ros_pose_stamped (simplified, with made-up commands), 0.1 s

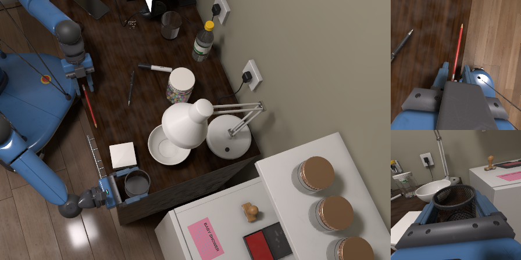R 744 -223 73, 71 70 -5, 70 -71 0, 81. L 423 1 47, 35 -35 -87, -71 -70 0, 36. Camera 820 -470 1384, 1 35 -94, 91 39 16
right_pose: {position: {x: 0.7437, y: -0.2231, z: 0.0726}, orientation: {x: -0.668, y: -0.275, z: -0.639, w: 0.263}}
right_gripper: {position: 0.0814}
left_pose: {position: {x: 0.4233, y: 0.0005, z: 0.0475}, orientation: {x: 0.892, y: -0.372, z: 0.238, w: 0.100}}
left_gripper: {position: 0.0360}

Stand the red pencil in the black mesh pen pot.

right_pose: {position: {x: 0.7434, y: -0.2231, z: 0.0712}, orientation: {x: -0.669, y: -0.275, z: -0.639, w: 0.263}}
right_gripper: {position: 0.0753}
left_pose: {position: {x: 0.4245, y: -0.0004, z: 0.0252}, orientation: {x: 0.892, y: -0.372, z: 0.238, w: 0.100}}
left_gripper: {position: 0.0320}
